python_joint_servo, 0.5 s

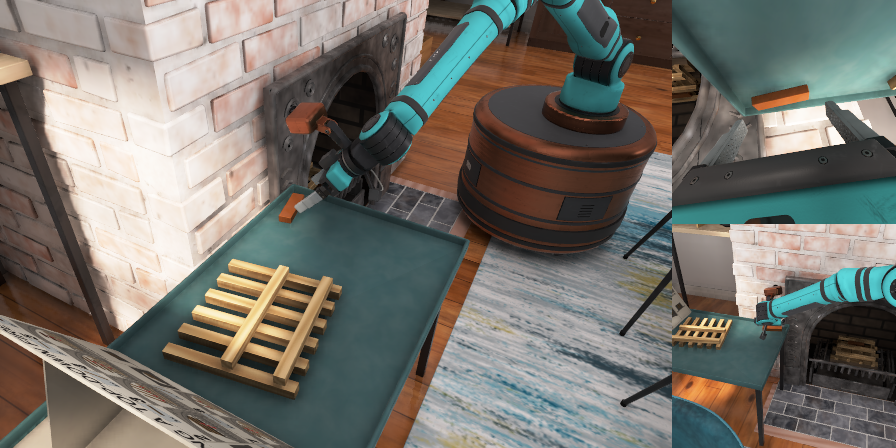R joints 98 55 69 -58 44 96, -222 -1053 515, -63 -30 -71, 43 -90 0, 110. Base. Camera 390 -1701 1100, -51 62 -60, 76 65 3
arm.servo_j([1.708, 0.962, 1.203, -1.019, 0.769, 1.680])
arm.gripper.move(0.110)
base.move(0.000, 0.000, 0.000)

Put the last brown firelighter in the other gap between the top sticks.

arm.servo_j([1.737, 1.012, 1.164, -1.044, 0.737, 1.678])
